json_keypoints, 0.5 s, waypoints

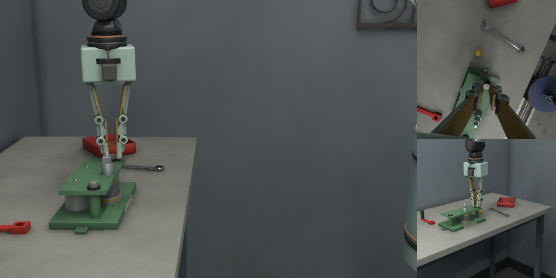R 490 -706 111, 0 0 -100, -76 65 0, 16. Base. Camera 1315 198 440, -78 -58 -25, -60 80 0
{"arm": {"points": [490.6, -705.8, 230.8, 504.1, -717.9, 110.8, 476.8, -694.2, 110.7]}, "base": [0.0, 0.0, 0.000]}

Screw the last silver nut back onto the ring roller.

{"arm": {"points": [489.9, -706.7, 230.7, 490.1, -721.9, 110.7, 489.2, -691.5, 110.7]}, "base": [0.1, 0.0, 0.000]}
